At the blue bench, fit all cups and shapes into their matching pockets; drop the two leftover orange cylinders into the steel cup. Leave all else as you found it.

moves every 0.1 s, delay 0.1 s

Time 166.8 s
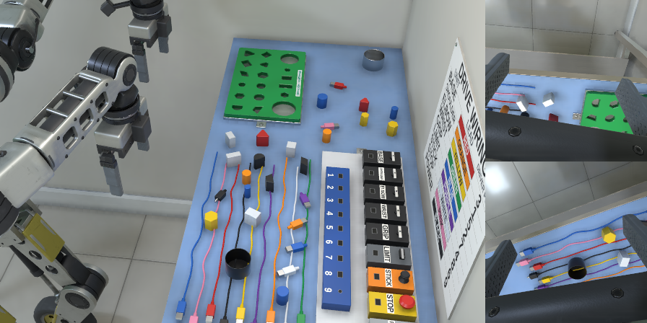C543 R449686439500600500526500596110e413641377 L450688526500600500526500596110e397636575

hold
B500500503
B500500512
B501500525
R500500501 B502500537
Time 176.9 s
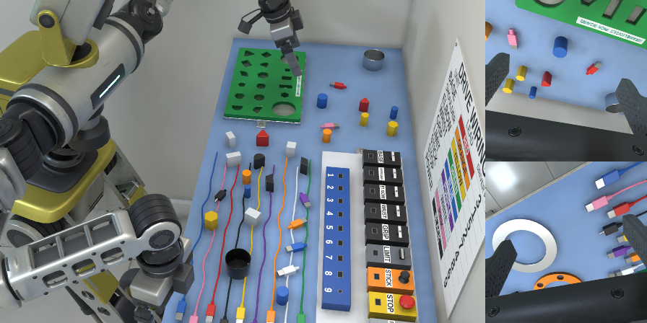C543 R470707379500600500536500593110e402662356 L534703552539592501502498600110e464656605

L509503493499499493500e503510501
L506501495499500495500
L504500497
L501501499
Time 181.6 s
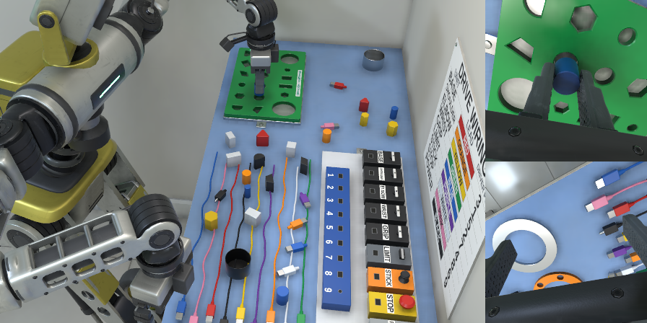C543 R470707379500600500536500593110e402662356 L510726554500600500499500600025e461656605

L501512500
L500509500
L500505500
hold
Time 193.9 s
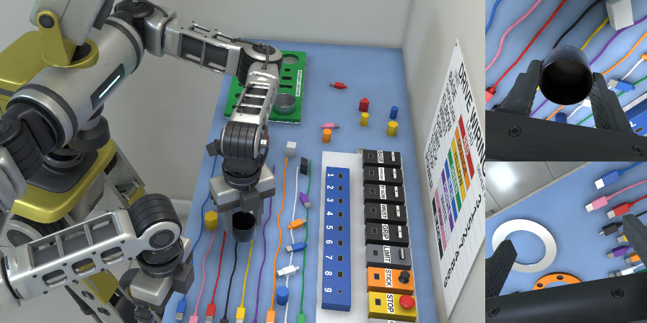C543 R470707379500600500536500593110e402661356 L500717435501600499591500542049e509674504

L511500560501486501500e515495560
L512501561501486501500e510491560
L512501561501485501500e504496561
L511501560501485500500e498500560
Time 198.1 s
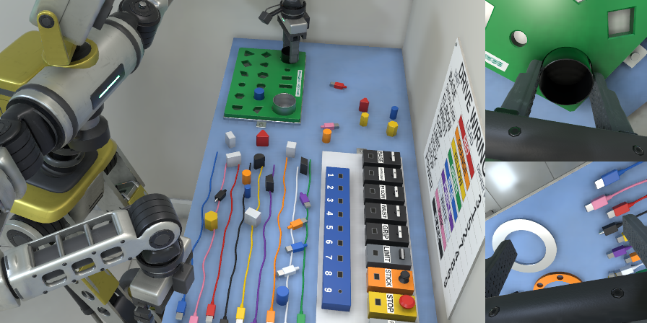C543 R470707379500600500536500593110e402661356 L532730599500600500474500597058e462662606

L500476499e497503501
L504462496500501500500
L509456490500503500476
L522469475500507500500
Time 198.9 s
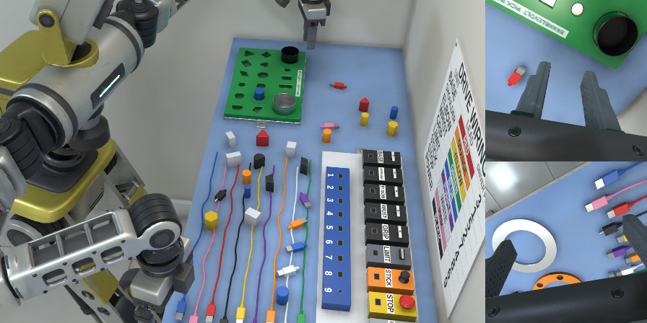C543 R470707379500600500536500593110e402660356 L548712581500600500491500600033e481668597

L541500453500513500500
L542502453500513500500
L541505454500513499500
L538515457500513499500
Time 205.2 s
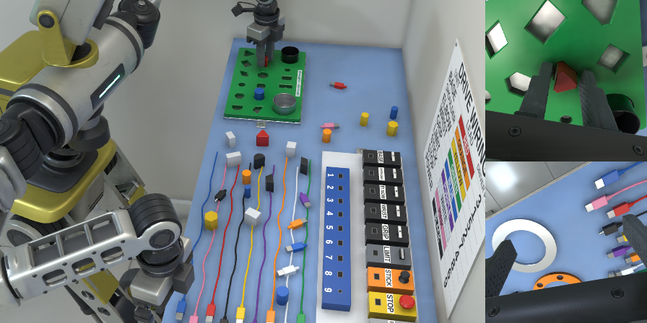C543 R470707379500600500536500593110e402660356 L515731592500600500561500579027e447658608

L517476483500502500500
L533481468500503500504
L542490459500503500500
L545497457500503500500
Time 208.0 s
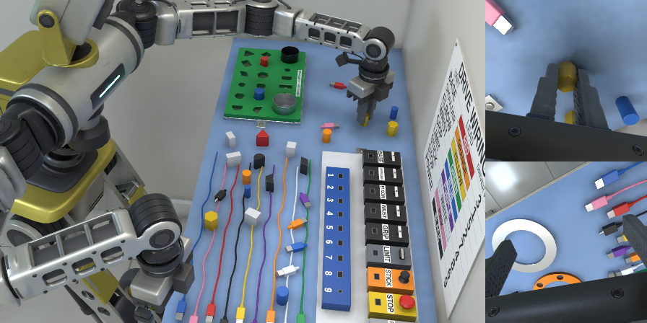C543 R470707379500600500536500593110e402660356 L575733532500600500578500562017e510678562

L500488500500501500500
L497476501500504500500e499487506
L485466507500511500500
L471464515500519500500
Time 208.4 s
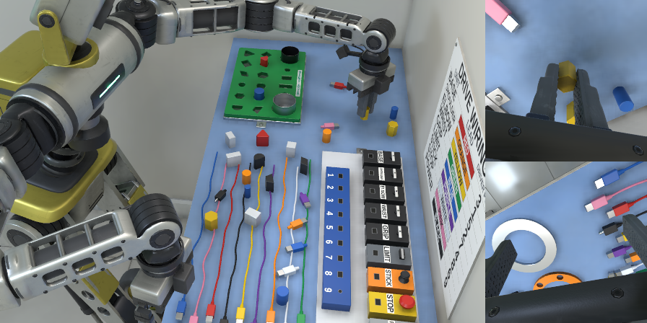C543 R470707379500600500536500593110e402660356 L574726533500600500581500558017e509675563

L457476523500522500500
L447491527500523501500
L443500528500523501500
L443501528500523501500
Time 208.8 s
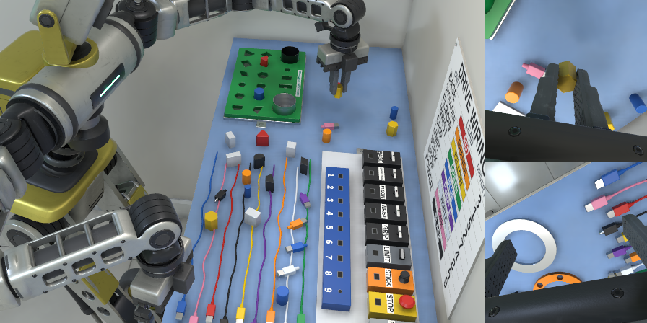C543 R470707379500600500536500593110e402660356 L552718544501600500597499526017e494671587

L443502528500523501500
L445504527500522502500
L458507521499518501500
L472509514499512501500
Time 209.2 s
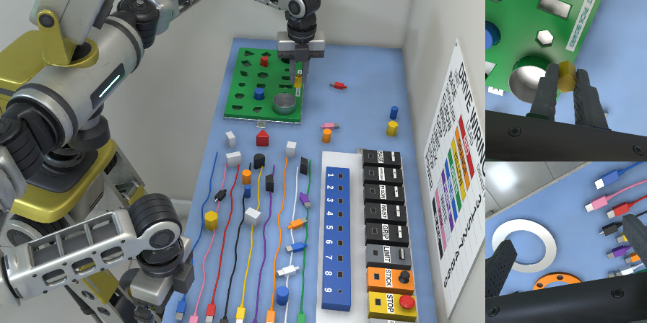C543 R470707379500600500536500593110e402660356 L532719554500600500600500498017e479668599

L486507507500506501500
hold
hold
L500500500
L500502500
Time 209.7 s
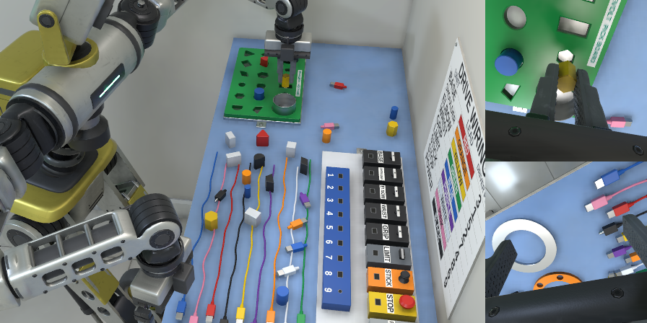C543 R470707379500600500536500593110e402660356 L527721557500600500599500490017e471666603

L500510500500501500500
L499519501
L500519501
L500515500
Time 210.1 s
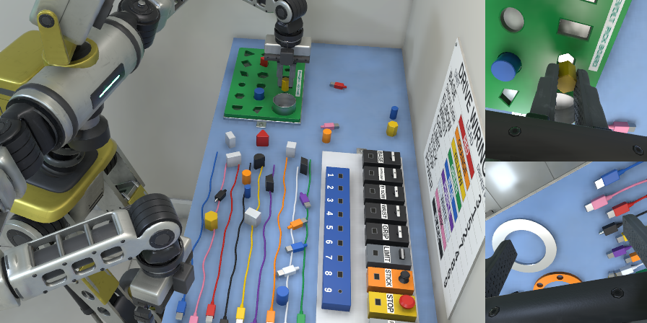C543 R470707379500600500536500593110e402660356 L527725557500600500599500489017e471666603

L500512500
L500510500
L500506500
hold
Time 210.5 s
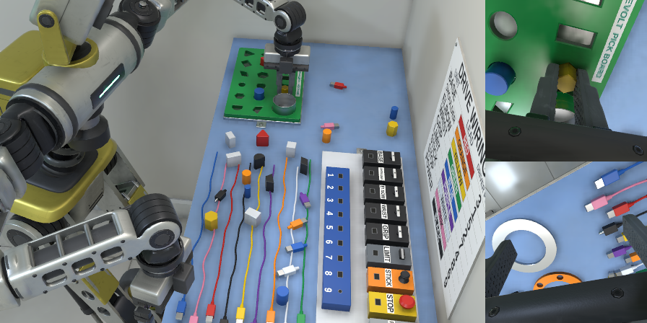C543 R470707379500600500536500593110e402660356 L527731557500600500599500489017e472667602

hold
L500501500500500500510
L500499500500500500508
L500490500
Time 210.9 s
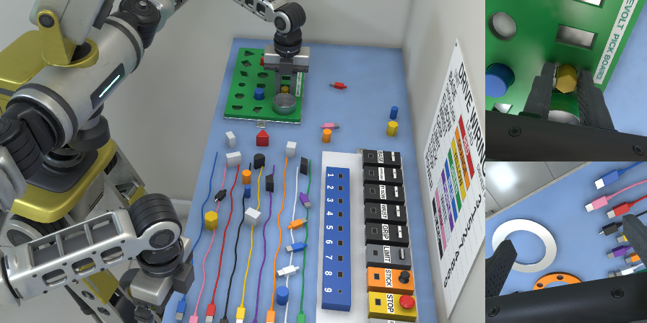C543 R470707379500600500536500593110e402660356 L527731557500600500599500489027e472667602

L500480497
L501476480500502500500
L501478460500503500507
L502487447500504500500
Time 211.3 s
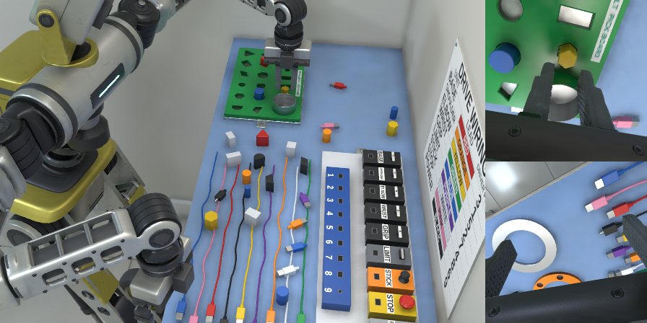C543 R470707379500600500536500593110e402660356 L527722548500600500599500487025e476668600

L502496443500503500500e541511473
L502500441500503500500e542508468
L502501441500504500500
L501503441500504500500
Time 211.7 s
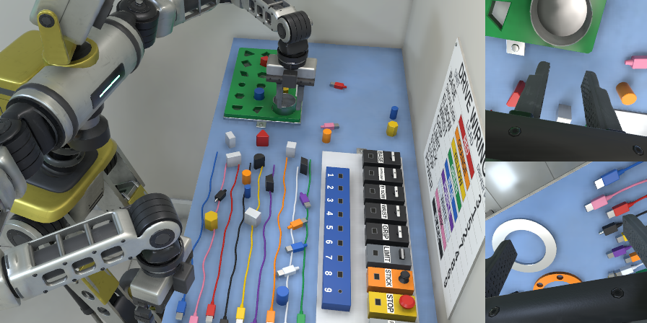C543 R470707379500600500536500593110e402660356 L528721527500600500598500482034e490671591

L501506444500503500500
L501509459500502500500
L501511475499502500500
L500508489
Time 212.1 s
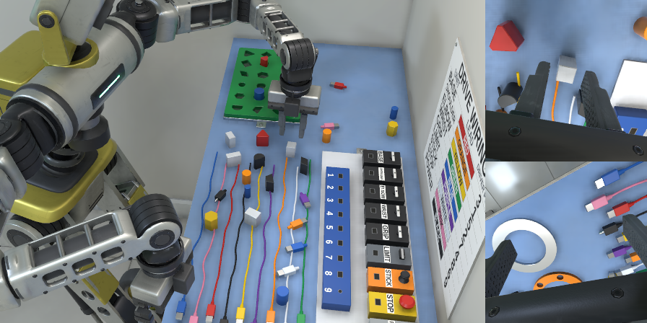C543 R470707379500600500536500593110e402660356 L528724506500600501598500478034e503676574

hold
L500500500
hold
L500502500
L500509500
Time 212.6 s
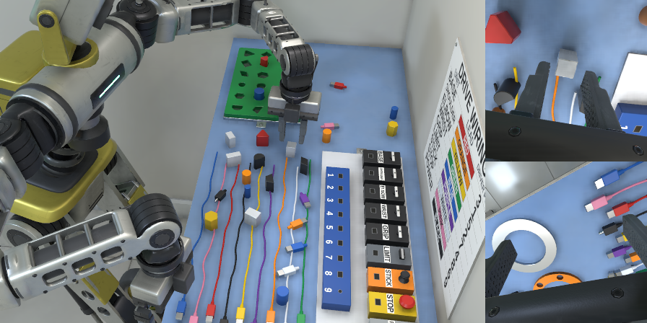C543 R470707379500600500536500593110e402660356 L528725504500600500597500478034e504677572

L500516500500499500500
L500517500
L500513500
L500508500
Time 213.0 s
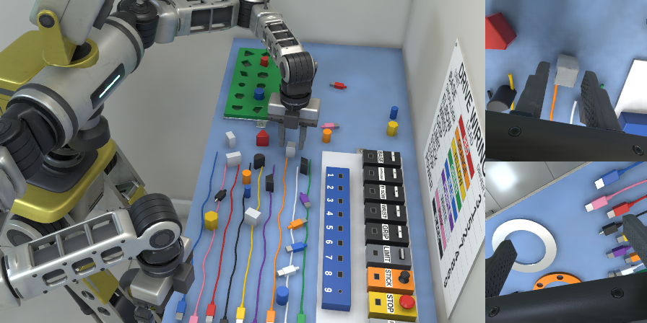C543 R470707379500600500536500593110e402660356 L528731504500600500598500478034e504679572

L500504500500500500466
hold
hold
hold
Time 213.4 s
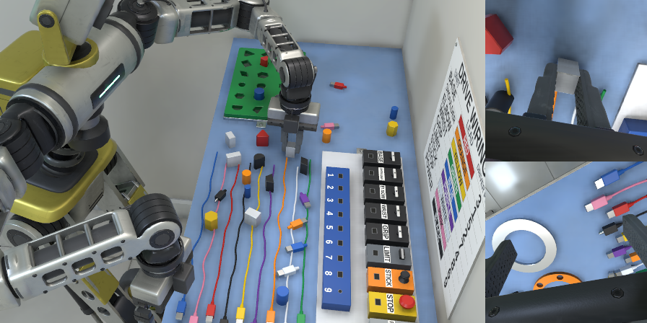C543 R470707379500600500536500593110e402660356 L528733504500600500598500478020e504680572

L500498500
L500489500
L500479502500498500500
L498468514500493500500
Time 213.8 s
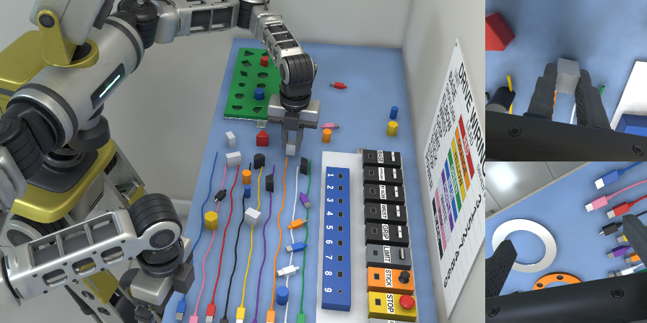C543 R470707379500600500536500593110e402660356 L528730504500600500598500479020e504679572

L497463528500489500500e488481522
L495475543500487500500
L493490553501486501500
L492499558500486501500
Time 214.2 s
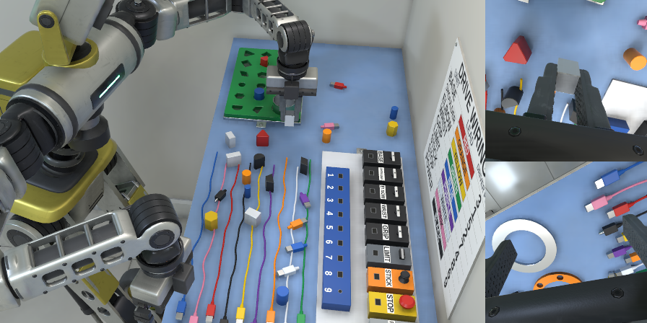C543 R470707379500600500536500593110e402661356 L526718518501600500600499495020e499673582

L493500558500486500500
L493500559501486500500
L493500559501486500500
L493500558500487500500
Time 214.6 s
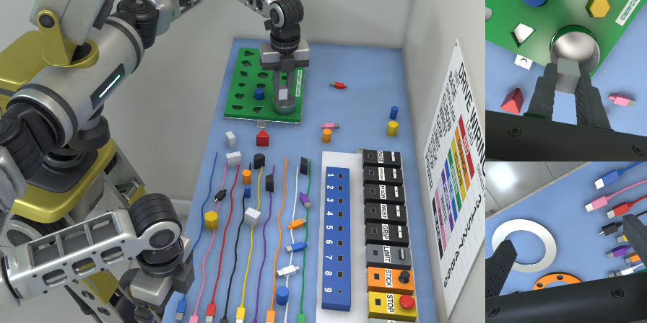C543 R470707379500600500536500593110e402660356 L523718547500600500598500519020e475667601

L493500558500487500500
L493500559500486501500
L492500559500486501500e462491510
L493500558501486500500
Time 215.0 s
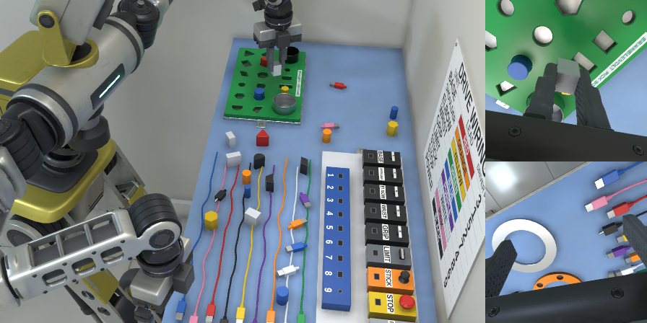C543 R470707379500600500536500593110e402660356 L520718569500600499593501536020e461662606

L493500558501486500500
L493502558501486500500
L493504555500487500500
L495507543500490500500
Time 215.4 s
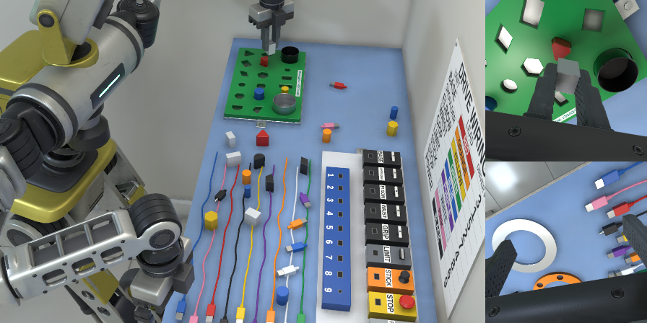C543 R470707379500600500536500593110e402660356 L517718594500600500584500554020e448659608

L497509527501493500500
L499506512
L499502504
hold
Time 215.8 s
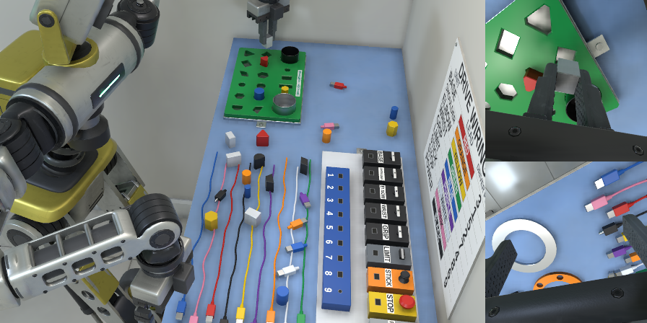C543 R470707379500600500536500593110e402660356 L516721604500600500579500561020e445658608

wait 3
L500500499
L501500498
hold
hold
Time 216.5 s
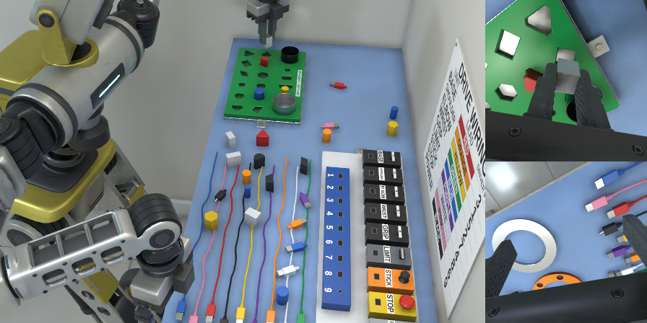C543 R470707379500600500536500593110e402660356 L516721604500600500579500561020e445658608

hold
L499503500498499498500
L498506501496499496500
L499510501496500497500
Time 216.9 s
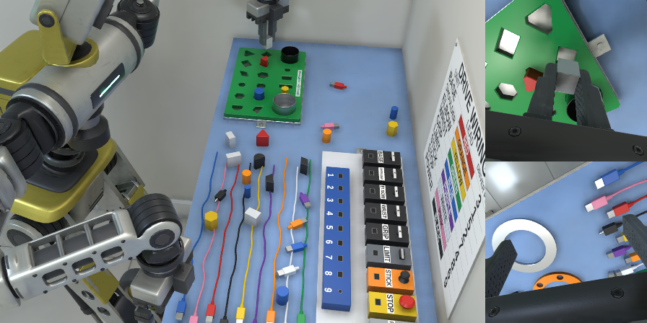C543 R470707379500600500536500593110e402660356 L516722604501600498579500562020e444658608

L500514500
L500515499
L500513500e503503500
L500511500e503503500
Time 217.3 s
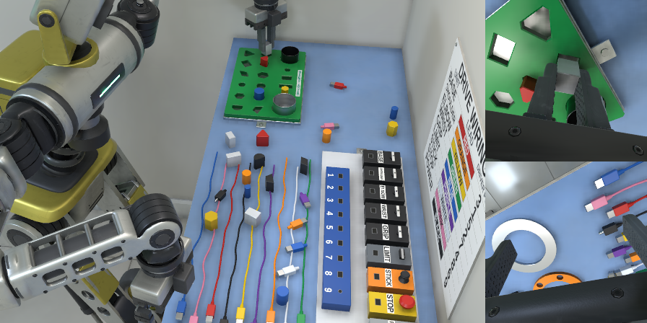C543 R470707379500600500536500593110e402660356 L516728604503600496579500562020e443658608

L500510500e503502500
Le502501500
L500502500
hold
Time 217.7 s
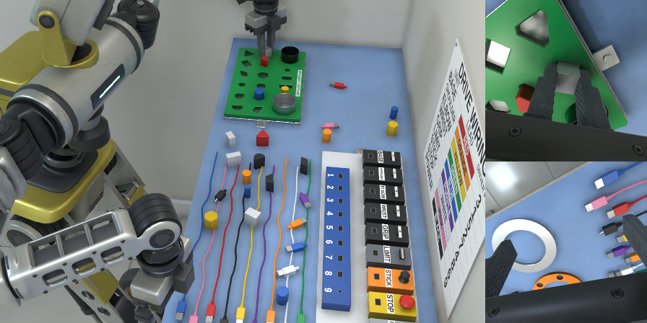C543 R470707379500600500536500593110e402661356 L516731604503600496579500562020e444659608

hold
L500500500500500500510
L500498499500500500508
L500489499
L500478498500501500500
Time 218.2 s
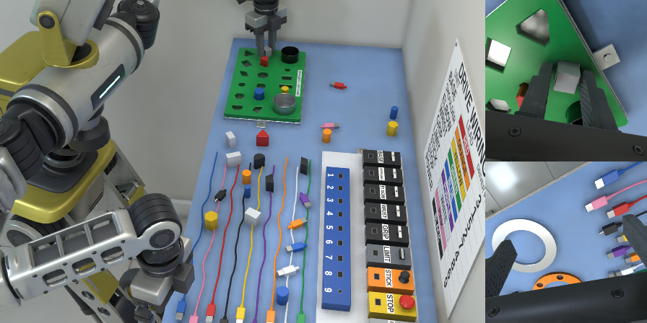C543 R470707379500600500536500593110e402661356 L516730603503600496579500562028e444659608

L499470485500506500500
L499469470501512500511
L499479454501518500500
L498492443501522500500e513505500
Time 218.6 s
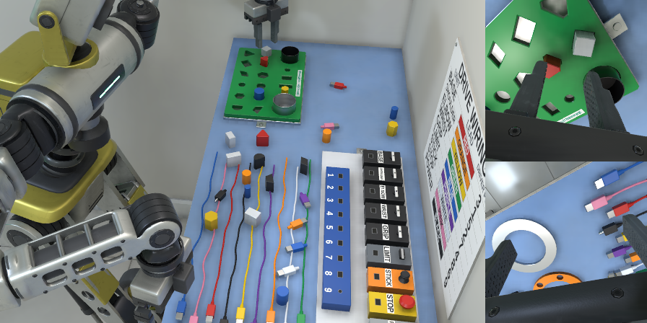C543 R470707379500600500536500593110e402661356 L516718595503600497586499551039e443658608

L497500439501523500500e518508500
L498501438501523500500
L498500437501523500500
L498500438501522500500
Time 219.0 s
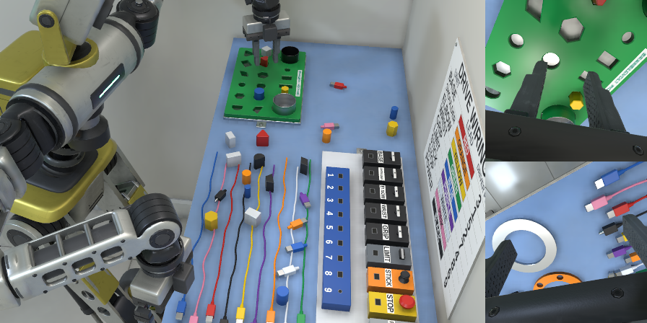C543 R470707379500600500536500593110e402660356 L514717565502600498599498515039e454661608

L498500438501522501500
L498501438500523501500
L497501438500523501500
L497502438501523500500
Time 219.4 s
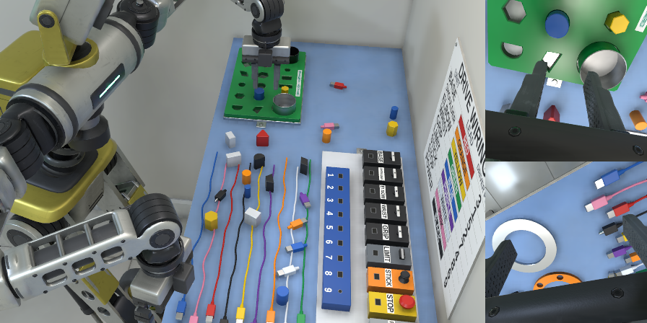C543 R470707379500600500536500593110e402660356 L514717542501600499599499486039e470665603

L498506439501523500500e555514463
L498512443500522500500e547515461
L498517459500517500500e531513471
L498519477500512501500
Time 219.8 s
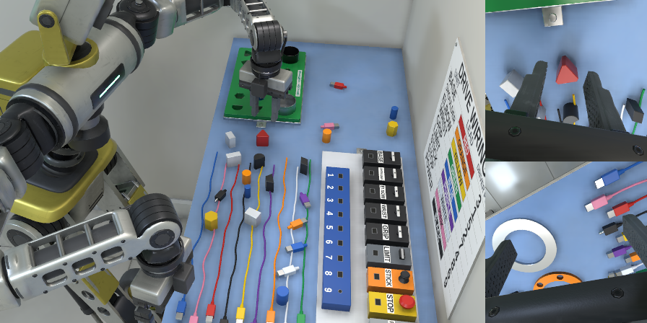C543 R470707379500600500536500593110e402660356 L512721517500600500589500454039e492672588

L500513492
L501505498499502500500
hold
hold
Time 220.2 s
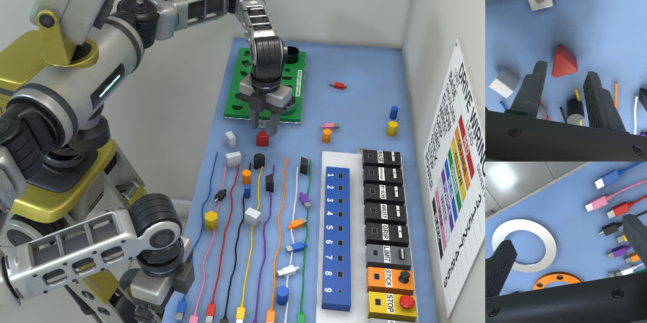C543 R470707379500600500536500593110e402660356 L512725513500600500585500447039e497675583

hold
hold
L499509500
L499517501
L500517501
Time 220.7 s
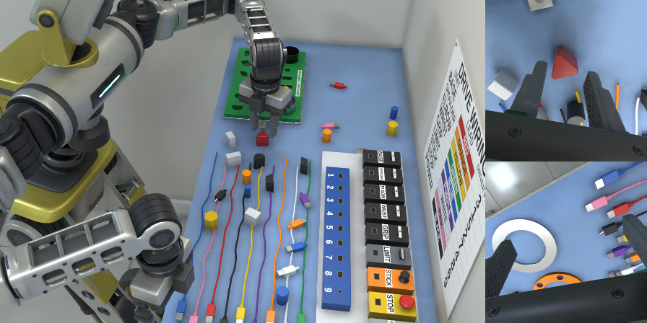C543 R470707379500600500536500593110e402660356 L512728513500600500585500447039e496675584

L500513500
L500508499
L500504500500500500461
hold
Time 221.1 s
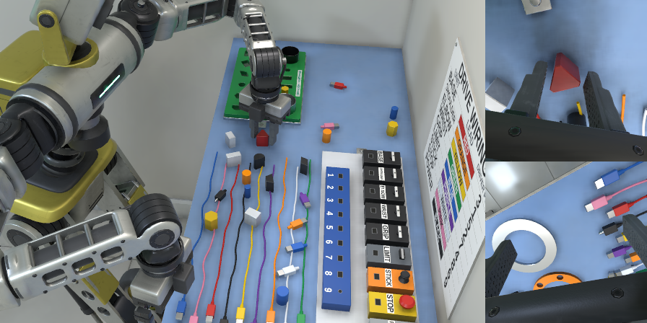C543 R470707379500600500536500593110e402660356 L512733513500600500585500447039e496677584

hold
hold
L500498500
L500488500500497500500
L499476503500491500500
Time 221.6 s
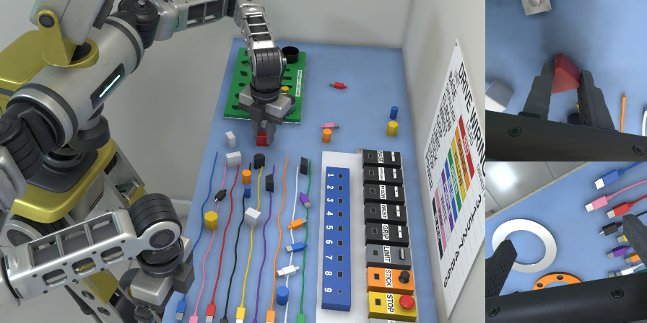C543 R470707379500600500536500593110e402660356 L512733513500600500585500447025e496677584

L498467517500477500500
L497465533501464500500
L495476547500457500500
L494491556500456501500
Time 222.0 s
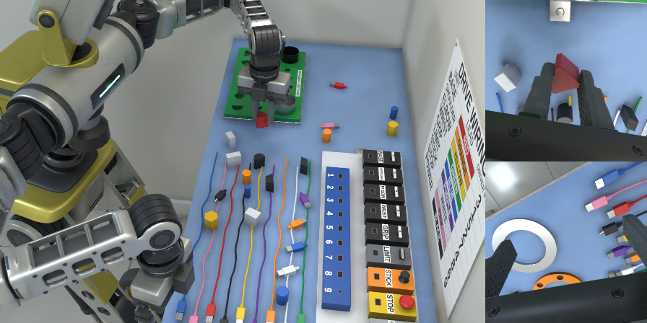C543 R470707379500600500536500593110e402660356 L511720520500600500597500477025e491672589

L494499561500456501500
L494500562500456500500
L494500561501456500500e441483521
L494500561501456500500e445486513
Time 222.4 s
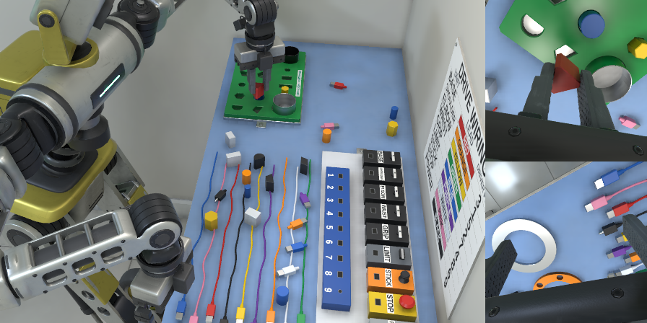C543 R470707379500600500536500593110e402660356 L509718545500600499591500542025e467664604

L494500561500456500500e448489508
L493500562500456500500
L494500561500456500500
L494501561501456501500
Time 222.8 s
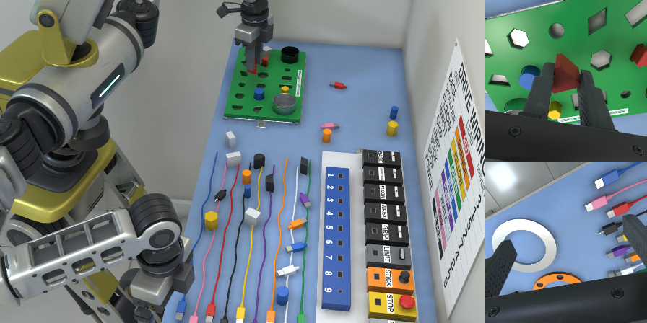C543 R470707379500600500536500593110e402660356 L506718572500600499546500589025e444659608

L494502561501456501500
L494504558500458500500e481498498
L496506546500466499500
L498509530501476500500
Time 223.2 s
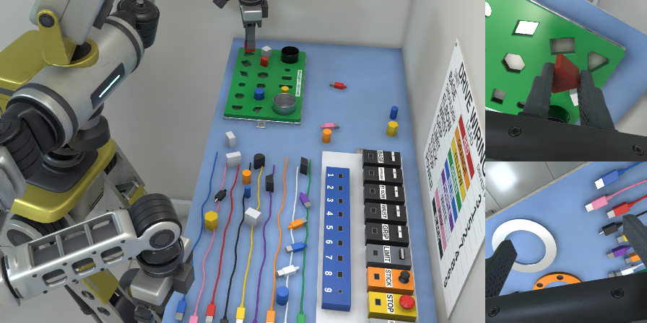C543 R470707379500600500536500593110e402660356 L504718598500600499482501598025e433656608

L499506514501488500500
L500502504
hold
hold
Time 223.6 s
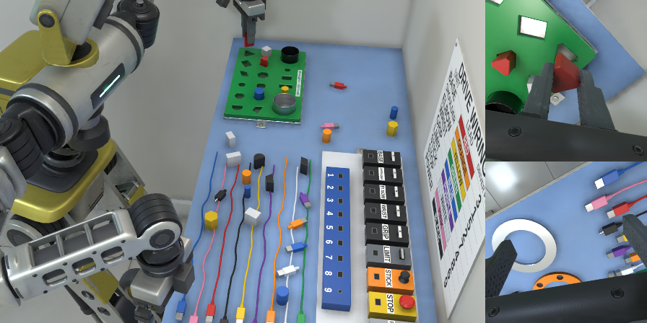C543 R470707379500600500536500593110e402660356 L503721606500600500461500592025e432655608

L500510500
L500519500
L500520500
L500515500
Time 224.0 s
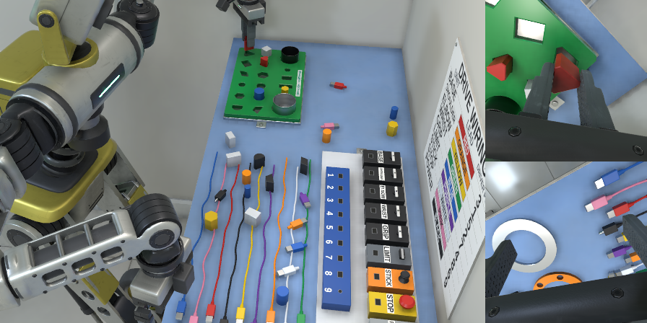C543 R470707379500600500536500593110e402660356 L503725606500600500461500592025e432656608

L500511500
L500509500
L500506500
hold
